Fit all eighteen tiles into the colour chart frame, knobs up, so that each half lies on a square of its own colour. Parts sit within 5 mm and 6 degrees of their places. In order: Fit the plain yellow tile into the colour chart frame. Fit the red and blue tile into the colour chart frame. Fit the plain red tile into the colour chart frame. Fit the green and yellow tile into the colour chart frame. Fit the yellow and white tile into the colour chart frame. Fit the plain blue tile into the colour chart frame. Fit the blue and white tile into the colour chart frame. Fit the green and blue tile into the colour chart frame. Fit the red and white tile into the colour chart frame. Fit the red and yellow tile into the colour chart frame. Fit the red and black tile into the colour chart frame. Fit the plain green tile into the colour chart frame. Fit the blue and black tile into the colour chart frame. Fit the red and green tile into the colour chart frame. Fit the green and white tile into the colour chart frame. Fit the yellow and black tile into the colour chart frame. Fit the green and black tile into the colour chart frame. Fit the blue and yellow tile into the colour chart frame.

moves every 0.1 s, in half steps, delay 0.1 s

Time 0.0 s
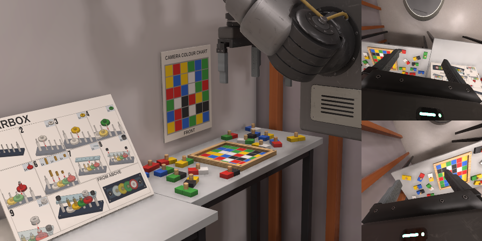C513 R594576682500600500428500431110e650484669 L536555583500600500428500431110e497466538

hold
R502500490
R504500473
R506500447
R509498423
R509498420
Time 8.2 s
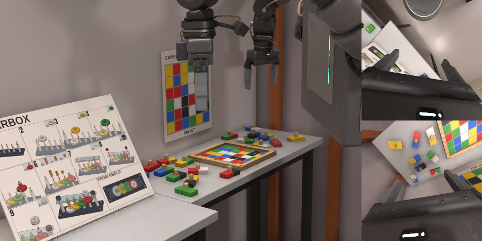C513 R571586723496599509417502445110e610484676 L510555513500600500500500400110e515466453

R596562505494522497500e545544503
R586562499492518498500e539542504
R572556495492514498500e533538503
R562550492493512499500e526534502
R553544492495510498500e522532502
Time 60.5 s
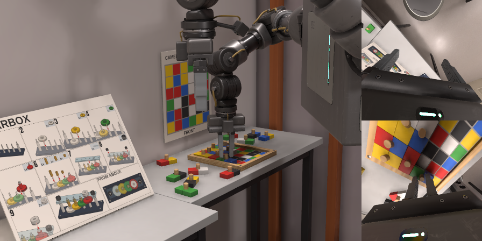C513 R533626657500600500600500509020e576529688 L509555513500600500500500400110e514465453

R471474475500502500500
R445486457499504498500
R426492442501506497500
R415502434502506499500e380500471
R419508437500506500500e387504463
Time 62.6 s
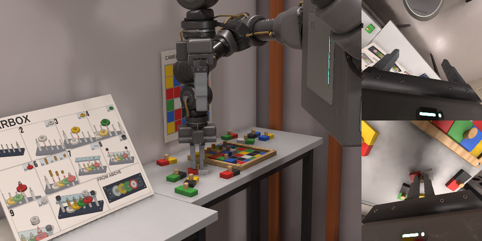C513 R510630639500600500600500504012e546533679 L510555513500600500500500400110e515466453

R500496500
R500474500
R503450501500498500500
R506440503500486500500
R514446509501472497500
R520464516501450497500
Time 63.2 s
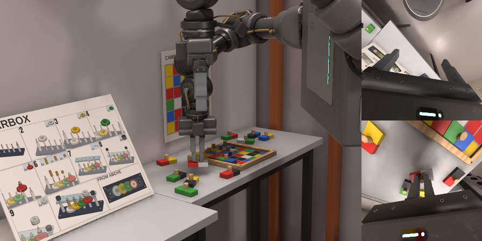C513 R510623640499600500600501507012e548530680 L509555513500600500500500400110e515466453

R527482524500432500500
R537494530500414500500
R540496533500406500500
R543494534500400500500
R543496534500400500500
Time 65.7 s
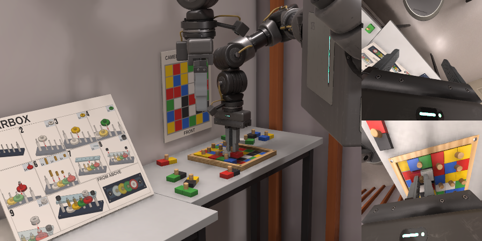C513 R538625663500600500423500564012e585528689 L510555513500600500500500400110e515466453

R496524500
R496516500501500502510
R498506501501500502508
R500502500
hold
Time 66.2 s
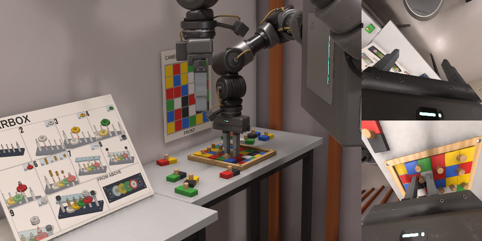C513 R537629663500600500423500564022e583529689 L509555513500600500500500400110e515466453

R502496499
R502480499
R497462499499498498508
R482462500501492497500
R464472501504484495500
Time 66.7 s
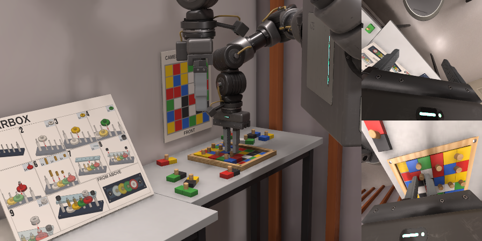C513 R537624663500600500423500564020e584528689 L510555513500600500500500400110e515466453

R436486503511472494500
R409490503514462492500
R386494504518454491500
R377494502519450490500e356498464
R372498503523446492500e355480453
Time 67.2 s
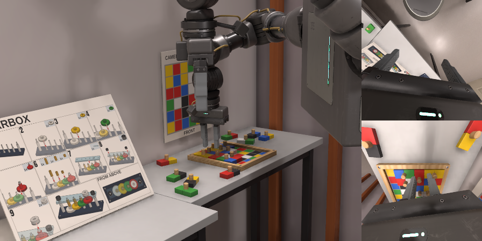C513 R518621664504599510408500540028e566530686 L509555513500600500500500400110e515466453

R371498505524446494500e361468443
R383504506523450497500e381470443
R398508505520456499500e405480444
R423510505514466501500e435492460
R447508503510476502500e461500473
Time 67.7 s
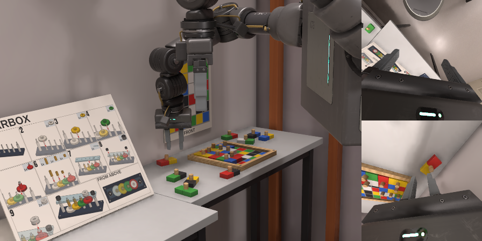C513 R491622665501596528400501501028e536525674 L509555513500600500500500400110e515465453

R472506503e481498485
Re493500495
R500504500
hold
hold
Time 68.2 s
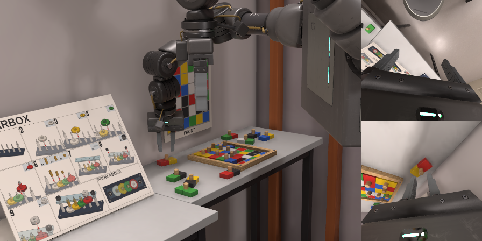C513 R486623665498595531400500493028e530525670 L510555513500600500500500400110e515466453

hold
R500518500
R500536500
R500538500
R500524500500500500472
hold
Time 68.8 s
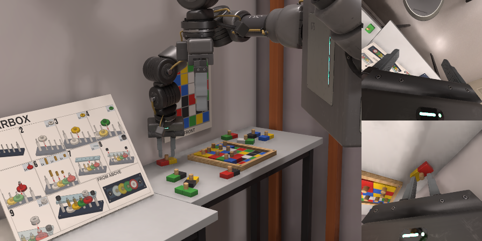C513 R486628665498595531400500494028e529528669 L510555513500600500500500400110e515466453

hold
hold
hold
hold
R500496500
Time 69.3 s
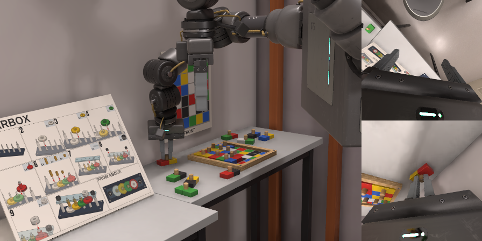C513 R486629665498595531400500493012e529528669 L510555513500600500500500400110e515466453

R500474500
R503450501500504500500
R511438499500514500500
R522446495500530500500
R538466491500552500500e496472497 Le500498500
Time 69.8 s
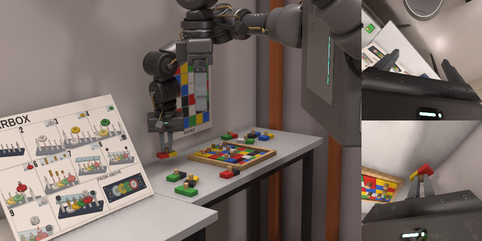C513 R486622665499595531400500497012e531525670 L509555513500600500500500400110e515466453

R552484491500572500500e491476491
R564492488501588497500e495476496
R573494484499598498500e506490503
R577494484499604498500e517486511
R578496485500606500500e532492522
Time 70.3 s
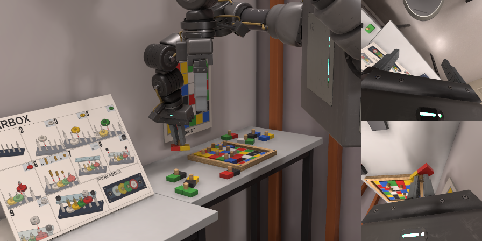C513 R500617662518595525420500560012e532519671 L509555513500600500500500400110e515466453

R576496485500606500500e546502530
R575498483500604500500e558510537
R575500483499606498500
R577502484499606498500
R576502485499604498500
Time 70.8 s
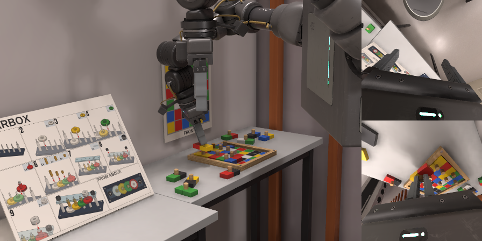C513 R517616659530595505487500599012e543520678 L509555513500600500500500400110e515465453

R576502485500604500500
R575504483500604500500
R573504484500604500500
R567504485500596500500
R559504487498584501500
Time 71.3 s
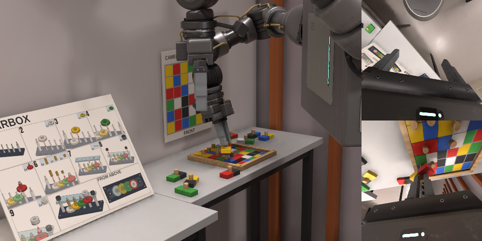C513 R535617655523595480566500575012e570526687 L510555513500600500500500400110e515466453

R544506490498562501500
R528510492500544500500
R514522497499522498500
R504534498
R500530500
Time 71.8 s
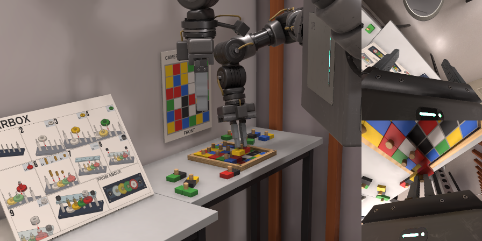C513 R544620653511595471594500535012e590530689 L510555513500600500500500400110e515466453

R500516500
R500504500501500502500
hold
hold
hold
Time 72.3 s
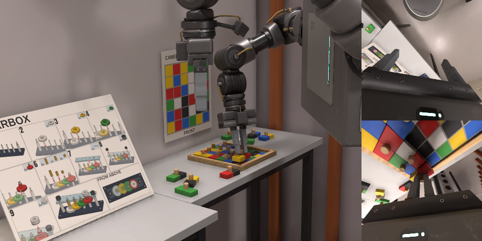C513 R544624653510595471594500535012e589530689 L510555513500600500500500400110e515466453

hold
R501500502
R503504501500498500500
R499512498
R498520496
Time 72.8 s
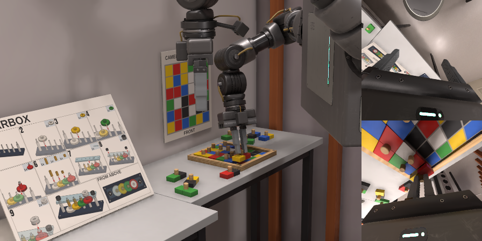C513 R544624653511595471594500535012e589530689 L510555513500600500500500400110e515466453

R496520497
R499514498500500500510
R499506498500500500508
R502502499
hold
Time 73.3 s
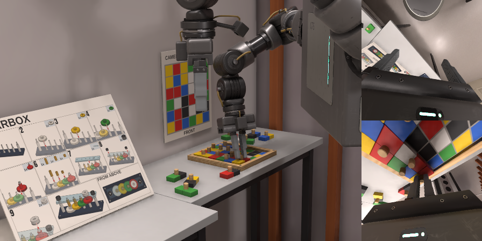C513 R544628653511595471593500536014e586530689 L509555513500600500500500400110e515466453

R500496500
R500480500
R499462498500500500508
R492462486503492501500
R487472471506484503500
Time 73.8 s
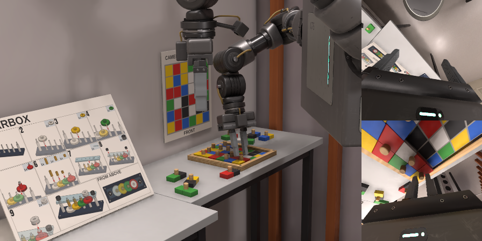C513 R544625653511595471593500535020e588530689 L509555513500600500500500400110e515466453

R474484448510470506500
R465492430513460507500
R460504421513454507500
R461512423514456509500
R471514441511466508500
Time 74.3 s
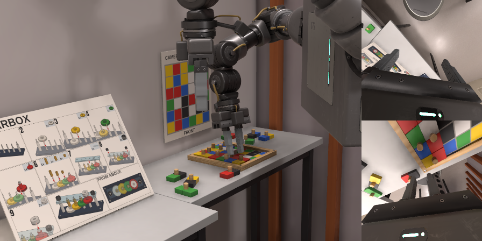C513 R538621640512598482582500558028e571528688 L510555513500600500500500400110e515465453

R479510457506476506500
R490506478502486504500
R496504493
R500504500
hold
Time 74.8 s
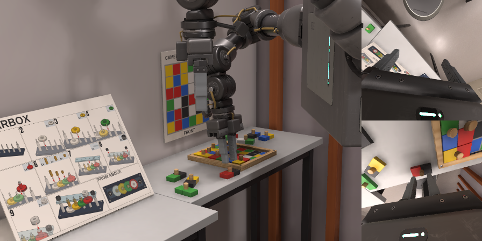C513 R533623631511599489569500572028e556528684 L510555513500600500500500400110e515466453

hold
hold
hold
R500518500
R501536502500502500500
R503538501
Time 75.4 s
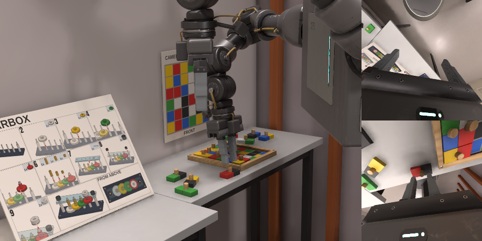C513 R533624631511599489570500572028e556528684 L510555513500600500500500400110e515466453

R500522500500500500472
R499508498
hold
hold
hold
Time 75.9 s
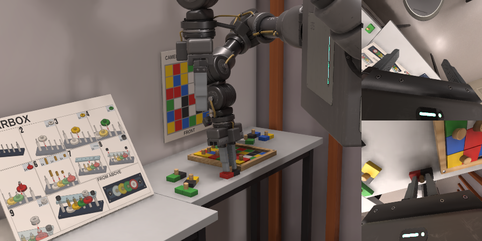C513 R533630631511599489570500572014e554531683 L509555513500600500500500400110e515466453

hold
R500496500
R500474500e503486501
R500450500500504500500e512476505
R503440505500514500500
R505448513500528500500
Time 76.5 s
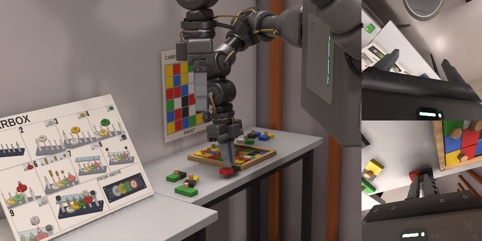C513 R533624631511599489571500570012e557527684 L509555513500600500500500400110e515466453

R506466524500548500500
R507484535499568498500
R509494543499586498500
R511496546500594500500
R509494547502598499500
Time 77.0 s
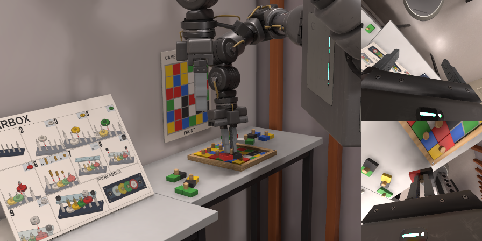C513 R535618637506599485594500534012e571527687 L509555513500600500500500400110e515466453

R509494547502598499500
R509496547500600500500
R510498549500600500500e578514497
R510500549500600500500
R510500549500600500500
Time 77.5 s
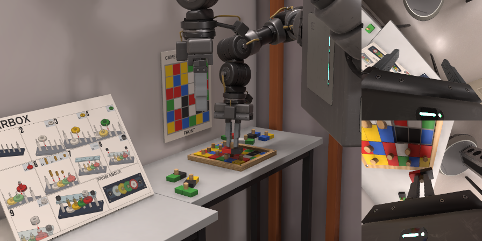C513 R537617649493599486589500455012e591529689 L509555513500600500500500400110e515466453

R512502548502600499500
R510500549502600499500e543508495
R510502549500598500500e537510494
R510502549500600500500e529506496
R510504549500600500500e519502497
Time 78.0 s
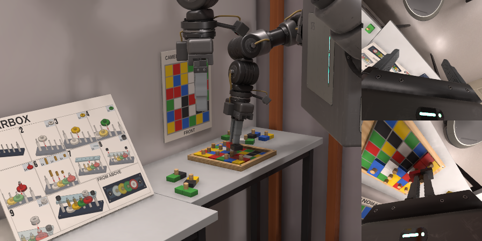C513 R539617661485599496527500404012e602532688 L510555513500600500500500400110e515466453

R510504549502600499500e505490502
R510506544502592499500e499486503
R509504538500580500500
R506504528501560502500
R504510520500542500500
